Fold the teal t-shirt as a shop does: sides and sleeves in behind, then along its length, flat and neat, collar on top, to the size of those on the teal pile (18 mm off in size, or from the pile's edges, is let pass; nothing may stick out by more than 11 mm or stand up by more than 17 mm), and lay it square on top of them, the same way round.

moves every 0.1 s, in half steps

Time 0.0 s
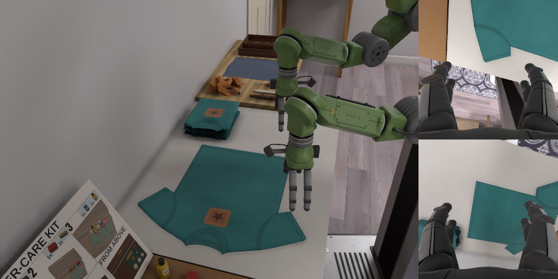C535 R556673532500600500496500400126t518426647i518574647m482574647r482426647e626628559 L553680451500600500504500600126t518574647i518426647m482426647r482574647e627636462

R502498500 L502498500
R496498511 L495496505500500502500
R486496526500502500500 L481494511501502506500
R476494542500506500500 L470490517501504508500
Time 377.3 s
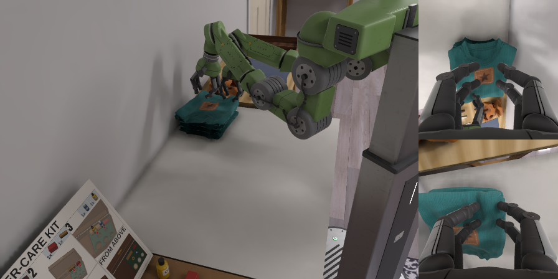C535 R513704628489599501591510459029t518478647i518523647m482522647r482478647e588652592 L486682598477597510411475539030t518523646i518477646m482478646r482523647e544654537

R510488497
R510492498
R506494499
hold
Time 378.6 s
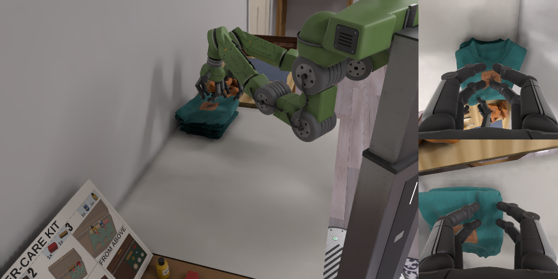C535 R514702628490599500591509460029t518478647i518523647m482522647r482478647e589651592 L491687596480598510411478539009t518514644i518489643m482489643r482510644e547657534

L521520491
R504500499500500498500 L521520491497500496500
R504500499 L521520491497500494500
R504500499500500498500 L521522493499500494500
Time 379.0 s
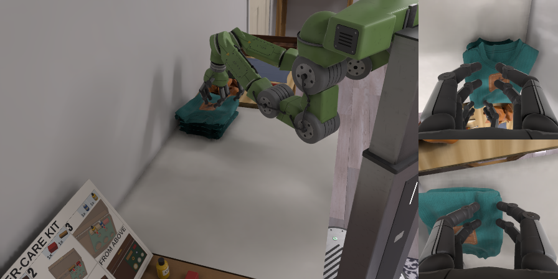C535 R514703628492600500591508460029t518478647i518523647m482522647r482478647e588651592 L495692594484598509410482540023t518520646i518480646m482481647r482520646e549658532

L519522491499500494500
R504500499500500498500 L517520491499500496500
R504502499 L515520494499500496500
R502502500 L514520496499500494500
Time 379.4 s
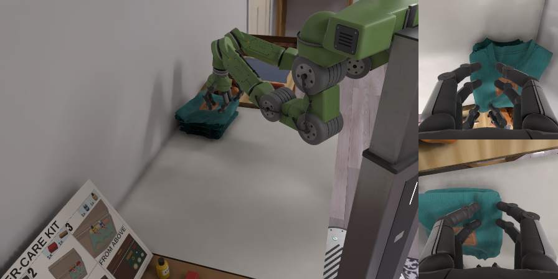C535 R514704628493600500591506460029t518478647i518523647m482522647r482478647e587650592 L498697593488599508409485540023t518520646i518480646m482480647r482520646e551661530

R502502498 L512518496499500494500
R504502497 L508518497499500496500
R504502499 L506518497499500496500
R504502499 L504516497
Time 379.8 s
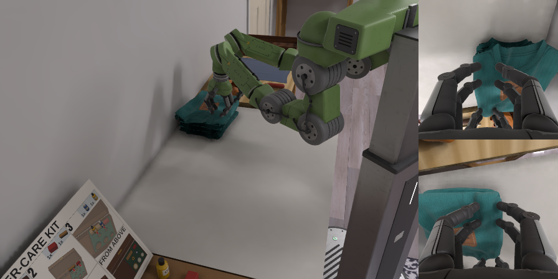C535 R514705628493600500591506460029t518478647i518523647m482522647r482478647e587650592 L500702592492599507409489540023t518520646i518480646m482480647r482520646e551662529

R504504499 L504514497
R504504499 L504512499
R504504499 L504512499
R504504499 L504512499
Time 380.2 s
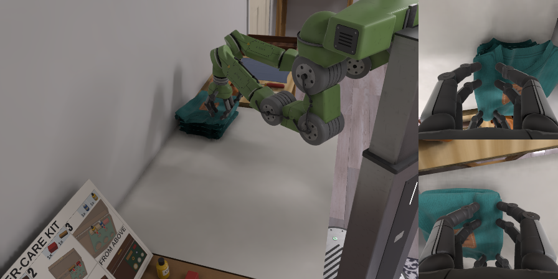C535 R514706628493600500591506460029t518478647i518523647m482522647r482478647e587650592 L500705592492599508409490540023t518520646i518480646m482480647r482520646e551664529

R502504500 L504510497
R502504500 L504508499
R504504499 L502508500
L502506500
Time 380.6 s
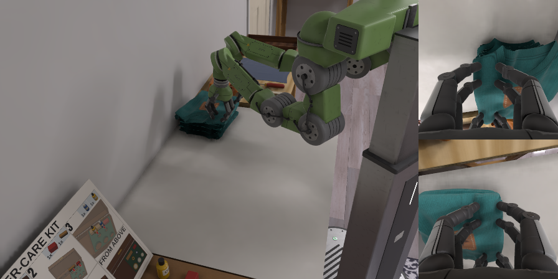C535 R514707628493600500591506460029t518478647i518523647m482522647r482478647e587651592 L500707592492599507409490540023t518520646i518480646m482480647r482520646e552665529

R504502499 L504504499
L504502499
hold
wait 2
R504500497 L502500500
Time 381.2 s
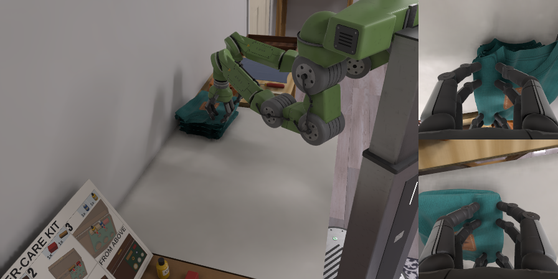C535 R514708628493600500591506460029t518478647i518523647m482522647r482478647e587651592 L500708592492599507409490540023t518520646i518480646m482480647r482520646e552665528

R504502497 L502504500
L502506500
L502504500
R502500500 L502504500
